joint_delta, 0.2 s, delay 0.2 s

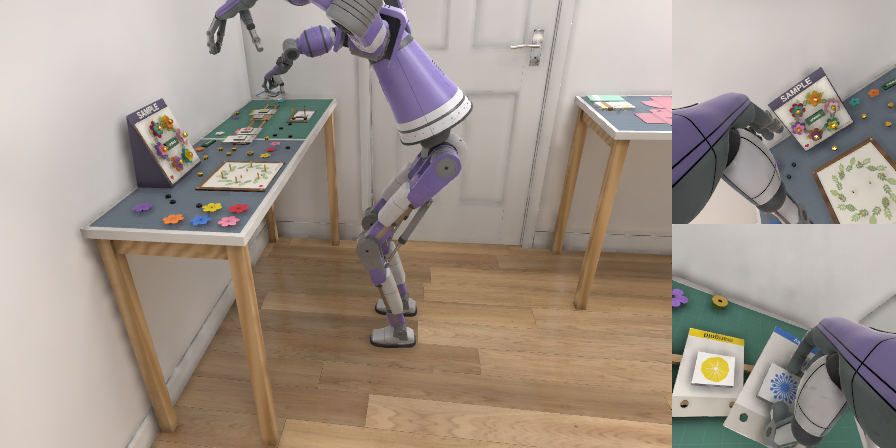R joints 96 73 -82 85 56 -49 50, 564 -476 867, 0 -1 -100, 92 -40 0, 22, tips 17 21 106, 17 72 107, 7 45 63, -11 42 56. L joints 45 106 17 123 101 -78 37, 398 325 1180, 0 0 -100, -100 0 0, 96, tips 15 12 123, 21 -106 124, 4 -106 125, -13 -107 122. Torso joints 411. Base. Camera -70 1551 1346, 17 -86 -48, -99 -16 -5

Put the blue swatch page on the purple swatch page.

R522521467647390330800485t500505498i501494498m500500500r500500500 B500500500
